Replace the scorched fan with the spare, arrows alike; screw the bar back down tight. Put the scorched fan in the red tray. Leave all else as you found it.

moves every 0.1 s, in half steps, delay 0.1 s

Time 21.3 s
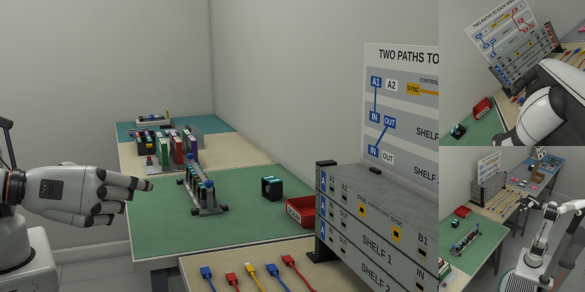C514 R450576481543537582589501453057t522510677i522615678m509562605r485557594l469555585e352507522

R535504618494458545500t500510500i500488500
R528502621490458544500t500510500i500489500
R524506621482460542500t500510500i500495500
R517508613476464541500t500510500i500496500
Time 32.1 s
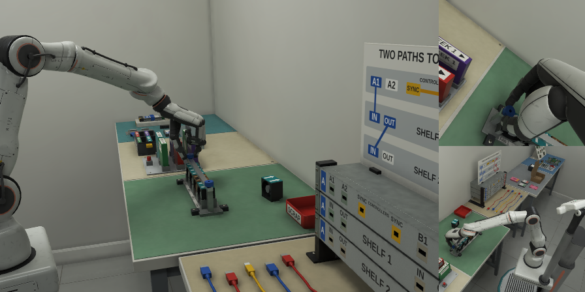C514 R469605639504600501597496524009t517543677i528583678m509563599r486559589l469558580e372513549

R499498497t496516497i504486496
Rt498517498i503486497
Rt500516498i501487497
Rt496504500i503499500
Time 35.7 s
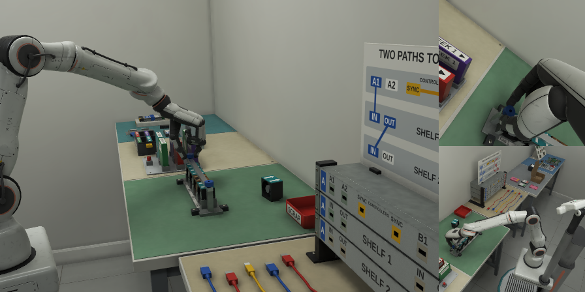C514 R469605639504600501597496524009t522543677i523585678m509563599r486559589l469558580e372513549

Rt495512497i504488496
Rt495514497i506487496
Rt495515497i506486496
Rt496516497i505486496
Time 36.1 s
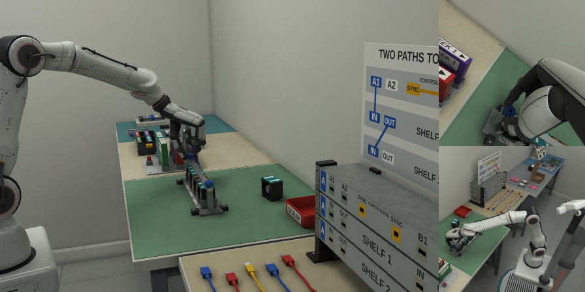C514 R469605639504600501597496524007t514545676i531582678m508563599r486559589l469558580e372513549

Rt498517498i502486496
Rt500516498i500487496
Rt496504500i503499500
Rt496501500i505502501
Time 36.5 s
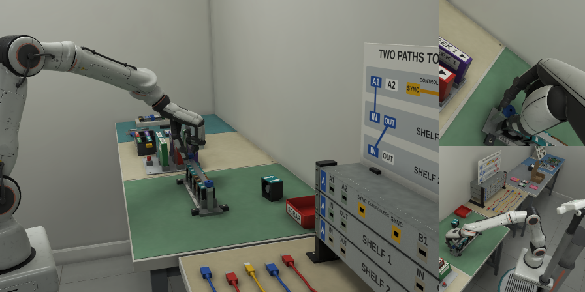C514 R468605639504600501597496524000t506549677i537576677m508563599r486559589l469558580e372513549

Rt496499500i505504501
Rt500496499i500506500
Rt508492500i492508500
Rt516491500i485509500
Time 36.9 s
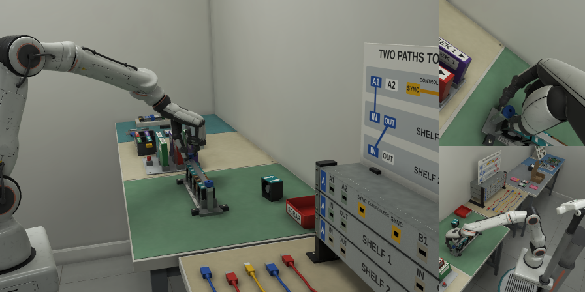C514 R469605639504600501597496524007t506545676i538583678m508563599r486559589l469558580e372513549

Rt518493500i484506500
Rt512499499i490500499
Rt505507499i497493499
Rt501513498i501487498
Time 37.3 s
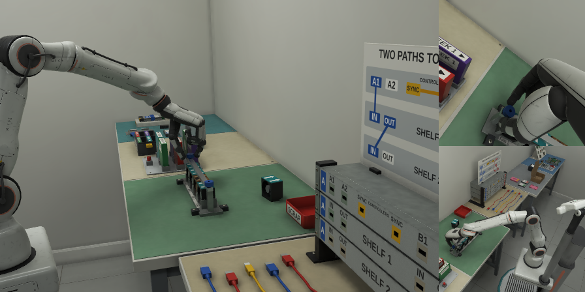C514 R469605639504600501597496524012t523541676i523587677m509563599r486559589l469558580e372513549

Rt500513498i501487498
Rt497511498i501488497
Rt496511497i503488496
Rt496512497i505488496
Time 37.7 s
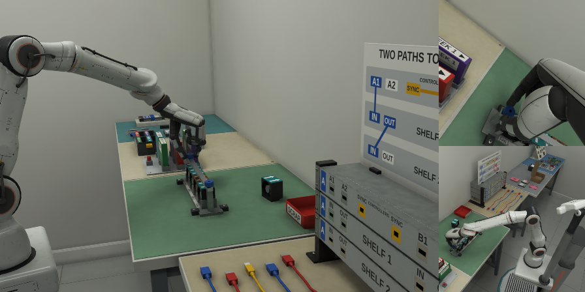C514 R469605639504600501597496524009t521543677i523584678m509563599r486559589l469558580e372513549

Rt495513497i506487496
Rt495515497i506487496
Rt496516498i505486496
Rt497517498i503486496
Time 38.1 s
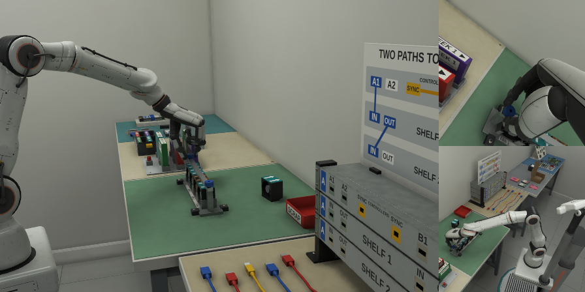C514 R469605639504600501597496524005t512546677i533580677m508563599r486559589l469558580e372513549

Ri501487497
Rt502515498i499488497
Rt496502499i504501500
Rt494499499i505504500
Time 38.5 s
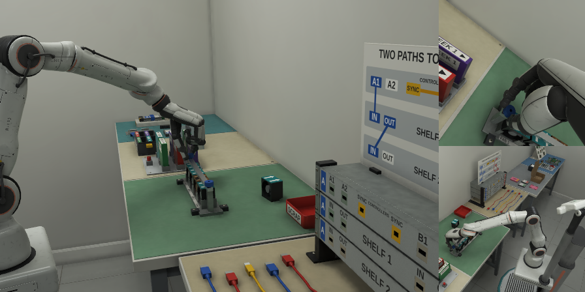C514 R468605639504600501597496524000t506549677i538576677m508563599r486559589l469558580e372513549

Rt497497499i503506500
Rt504493500i496508500
Rt513491500i487509500
Rt518492500i483508500
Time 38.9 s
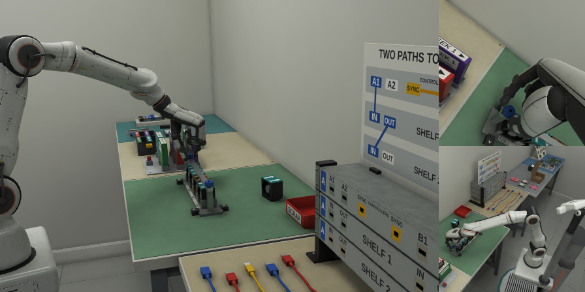C514 R469605639504600501597496524011t509543676i534585677m508563599r486559589l469558580e372513549

Rt515497500i488503500
Rt508504500i495496500
Rt503511498i500489498
Rt501514497i501486497
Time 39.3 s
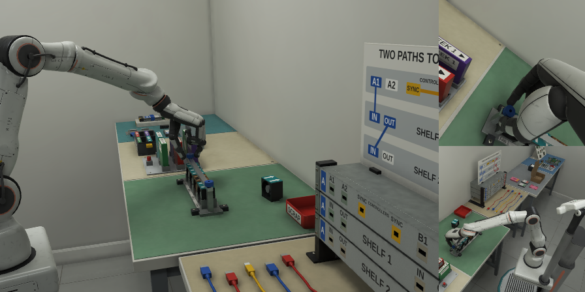C514 R469605639504600501597496524011t523542676i523585677m509563599r486559589l469558580e372513549

Rt497512498i501488497
Ri502488497
Rt496512497i504488496
Rt495513497i505488496
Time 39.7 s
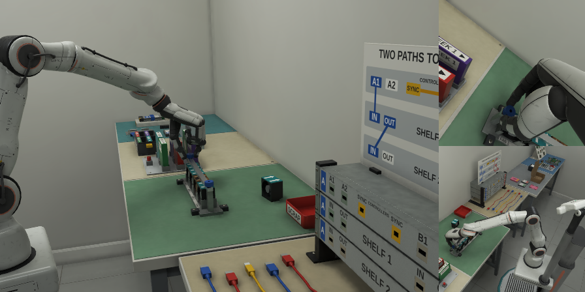C514 R469605639504600501597496524009t521543677i524584678m509563599r486559589l469558580e372513549

Rt495514497i506487496
Rt495515497i505487496
Rt496516498i504486497
Rt498517498i502486497
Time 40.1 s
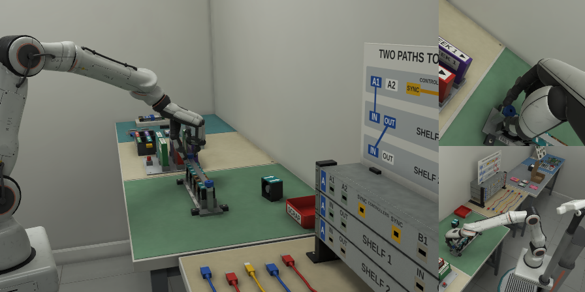C514 R469605639504600501597496524005t511546677i533580677m508563599r486559589l469558580e372513549

Ri500487497
Rt496504499i504499500
Rt495501499i505503500
Rt495499500i504504500
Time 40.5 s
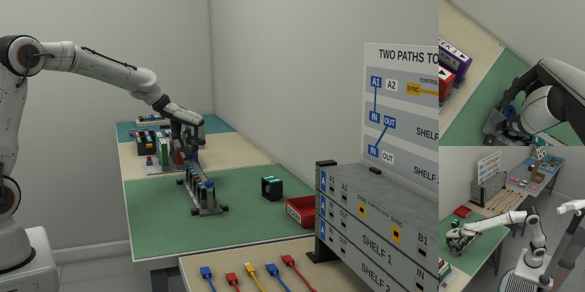C514 R469605639504600501597496524000t504549677i539577678m508563599r486559589l469558580e372513549

Rt501495500i499507500
Rt510492500i491509500
Rt517491500i484509500
Rt517494500i485505500
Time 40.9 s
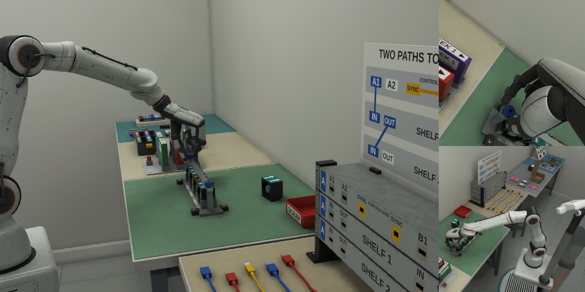C514 R469605639504600501597496524013t513541677i531588678m508563599r486559589l469558580e372513549

Rt510500499i491498499
Rt504508498i498491498
Rt501513498i501486498
Rt498512498i502487498
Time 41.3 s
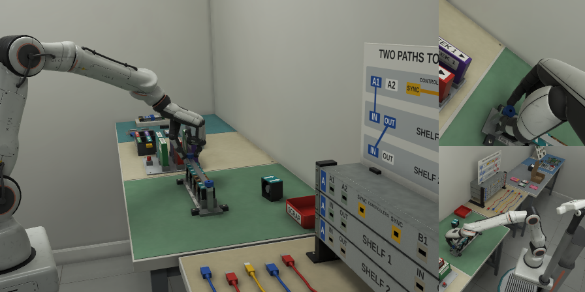C514 R469605639504600501597496524010t523543676i523585677m509563599r486559589l469558580e372513549

Ri502488497
Rt497512497i503488496
Rt496512497i504488496
Rt495514497i505488496
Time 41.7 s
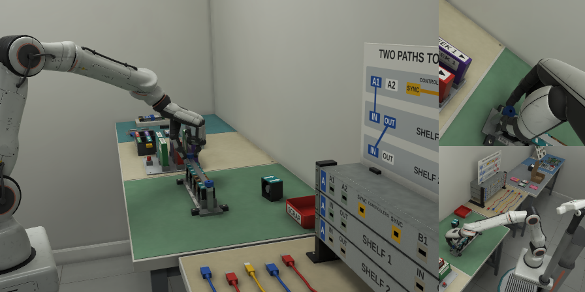C514 R469605639504600501597496524009t520543676i525584678m509563599r486559589l469558580e372513549

Rt495515497i505487496
Rt496516497i505486496
Rt497516498i503486496
Rt499516498i501486496
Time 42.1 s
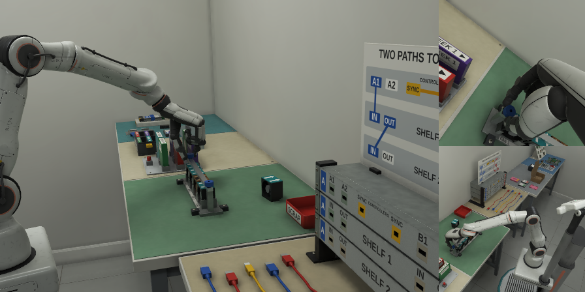C514 R469605639504600501597496524004t510546677i534579678m508563599r486559589l469558580e372513549

Rt496504500i503498500
Rt496501499i504502500
Rt496499499i505504500
Rt499497500i501505500
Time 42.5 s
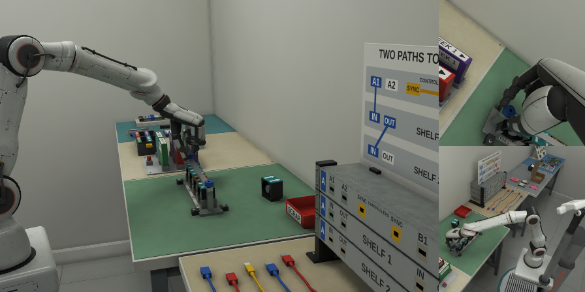C514 R469605639504600501597496524002t504548676i539580677m508563599r486559589l469558580e372513549

Rt506493500i494507500
Rt514492500i487508500
Rt517493500i484506500
Rt513498500i489501500
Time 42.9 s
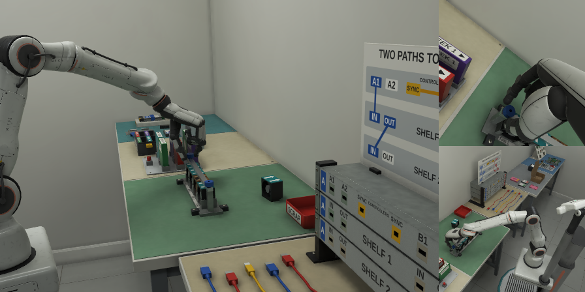C514 R469605639504600501597496524015t517540676i527589677m508563599r486559589l469558580e372513549

Rt507505499i496494499
Rt502512498i501488498
Rt501514498i502486498
Rt497511498i501488497
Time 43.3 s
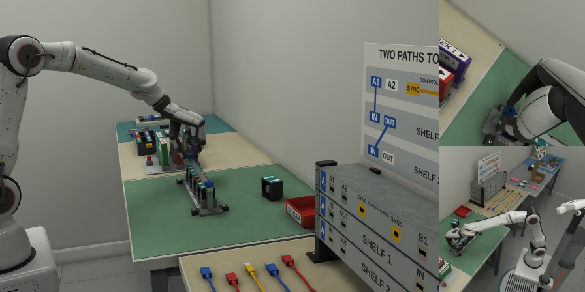C514 R469605639504600501597496524009t524543676i523585678m509563599r486559589l469558580e372513549

hold
Rt497511497i502488496
hold
Rt497511497i503488496
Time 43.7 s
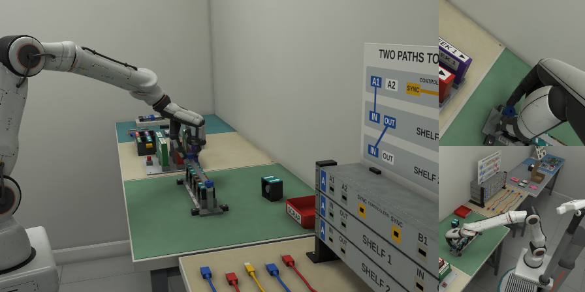C514 R469605639504600501597496524009t522543676i523584678m509563599r486559589l469558580e372513549

Rt497512497i503488496
Ri503488496
Rt498512497
Ri502488496
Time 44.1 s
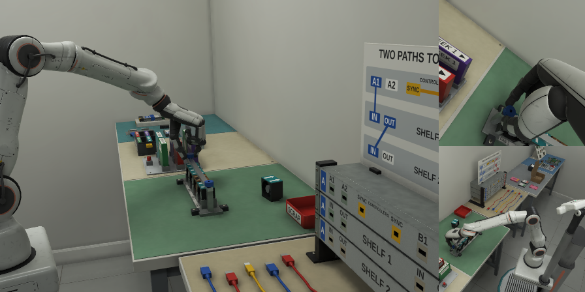C514 R469605639504600501597496524009t519544676i526584678m509563599r486559589l469558580e372513549

Rt498499500i501502500
Rt498496500i501505500
Rt499495500
Rt501497500i499503500
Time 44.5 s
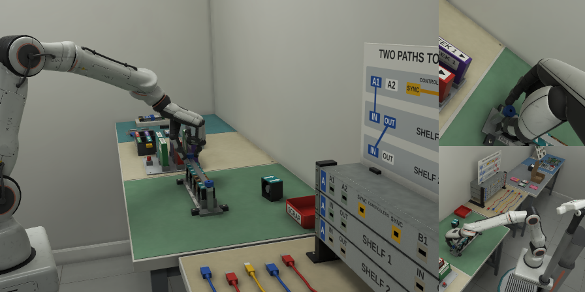C514 R469605639504600501597496524014t517540676i527588678m508563599r486559589l469558580e372513549

Rt504498500i496502500
Rt506499500i495501500
Rt505500500i496499500
Rt503504499i499496499
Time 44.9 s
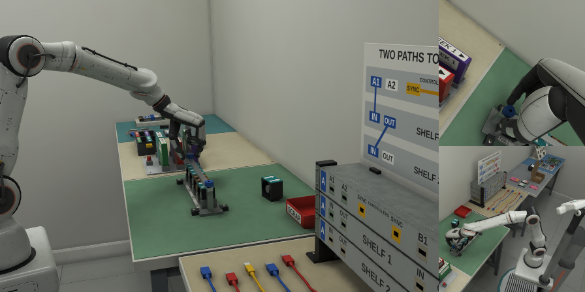C514 R469605639504600501597496524017t522538676i522590678m509563599r486559589l469558580e372513549

Rt501510498i501490498
Rt501514498i502486497
Rt498512498i502487497
hold
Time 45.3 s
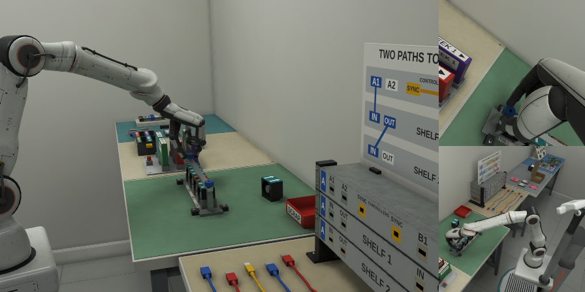C514 R469605639504600501597496524009t523543676i523585678m509563599r486559589l469558580e372513549

hold
Rt498511498
hold
hold
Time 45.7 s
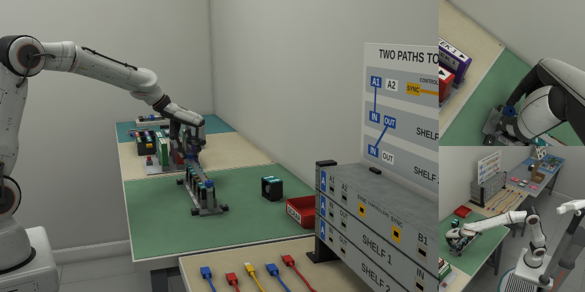C514 R469605639504600501597496524009t521543677i523584678m509563599r486559589l469558580e372513549

Rt499511497
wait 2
Rt501510497i501490497
Rt501504499i501496499
Rt500497500i500503500
Rt499495500i500505500
hold
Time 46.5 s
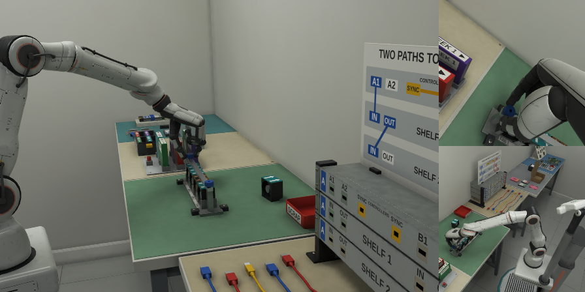C514 R469605639504600501597496524014t522540677i523587678m509563599r486559589l469558580e372513549

hold
Rt500499500
hold
Rt500501500m500500501
Rt500502500i498503500m500499505r500500503l500499502
Rm500499506
Rt500499500i498505500r499500503l500500502
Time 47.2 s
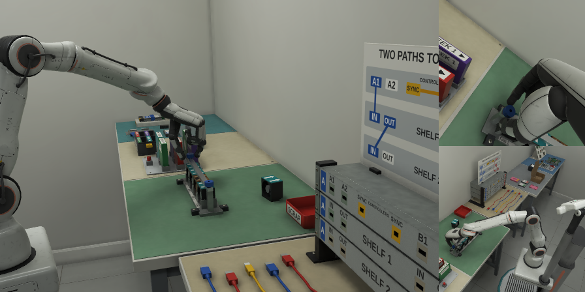C514 R469605639504600501597496524016t521539676i522591678m509562603r486559591l469557581e372513549

R499492497t500494500i499507500r500499502l500500502
R499484497
R499462497r500499501l501499501
R499442493r500499501l501499501
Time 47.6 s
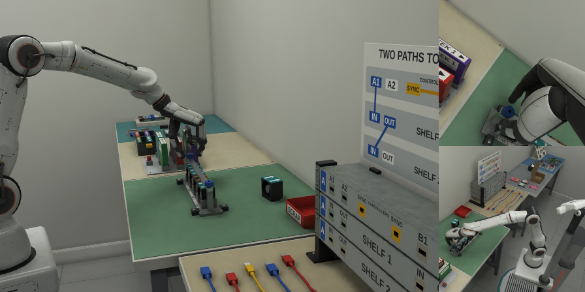C514 R469603639504600501597496524025t521534676i521598678m509562606r486558593l469557583e372512548

R509442462
R517456425
R523476401
R525490393
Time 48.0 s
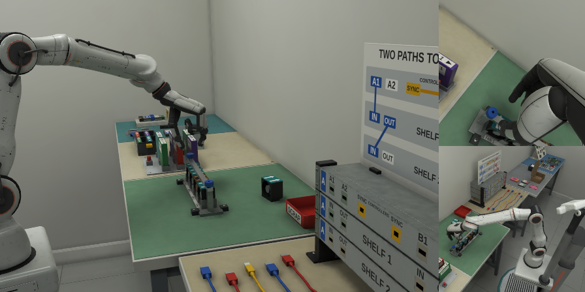C514 R472592628504600501597495524025t521534676i521598678m509562606r486557594l470556584e367509540

R527498390
R526496392
R526498392
R526498392
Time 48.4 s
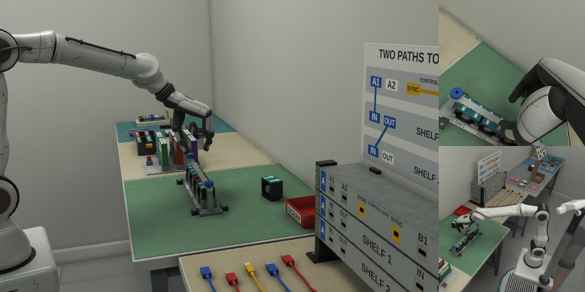C514 R477592604504600502597496524025t521534676i521599678m509562606r486557594l470556584e362507530

R527498394
R526498392
R526500392
R526502396
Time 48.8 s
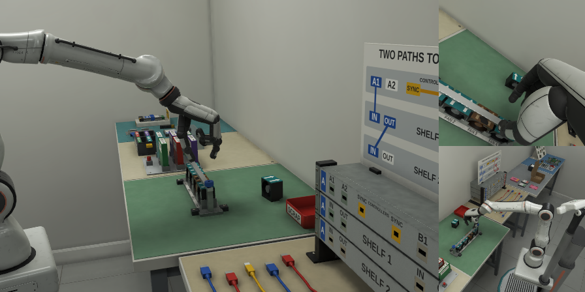C514 R483592581504600502597496524025t521534676i521599678m509562606r486557594l470556584e358507526

R520506416
R513510441
R507508470
R501504489
